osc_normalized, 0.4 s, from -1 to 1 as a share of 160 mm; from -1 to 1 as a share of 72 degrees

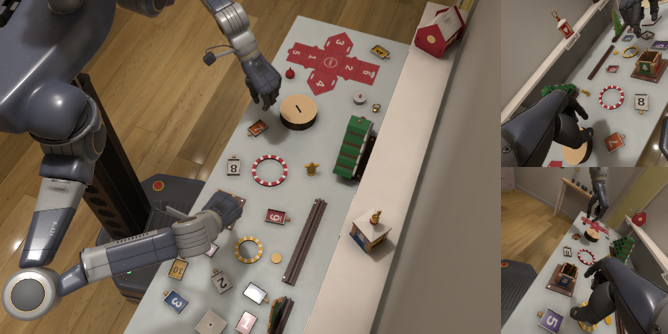R 334 -191 126, -12 12 -99, 33 94 7, 43, tips 15 7 125, 15 87 125, 7 44 74, -10 40 66, -22 39 59. L 374 146 153, 0 0 -100, -80 60 0, 8, tips 15 -30 124, 16 -63 125, 7 -44 75, -10 -41 66, -22 -39 60. Base. Camera 566 -665 1208, -14 49 -86, 98 21 -4

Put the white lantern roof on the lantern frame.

[0.066, -0.554, -0.094, -0.033, -0.048, -0.033, 0.01, 0.000, 0.000, 0.000, 0.000, 0.000, 0.000, 0.000, 0.000, 0.000, 0.000, 0.000, 0.000, 0.000, 0.000, 0.000, -0.001, -0.002, 0.000, 0.000, 0.000, 0.000, 0.84, 0.000, 0.000, 0.000, 0.000, 0.000, 0.000, 0.000, 0.000, 0.000, 0.000, 0.000, 0.000, 0.000, 0.000, 0.000, 0.000, 0.000, 0.000]
